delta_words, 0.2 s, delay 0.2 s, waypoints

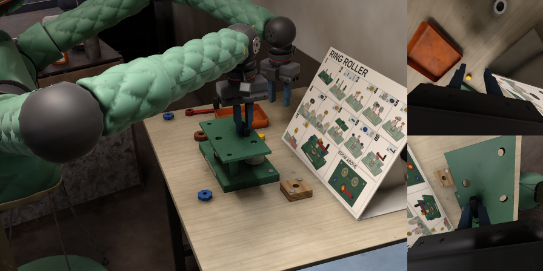R 56 528 1038, 1 100 -1, -97 0 -25, 14. L 182 598 1341, -2 100 0, 71 1 -70, 42. Camera 700, -4 46 89, 100 8 0

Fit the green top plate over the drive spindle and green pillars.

R right 10 up 10 away 100 tipaway 0 close 14 L right 70 down 10 away 70 tipright 1
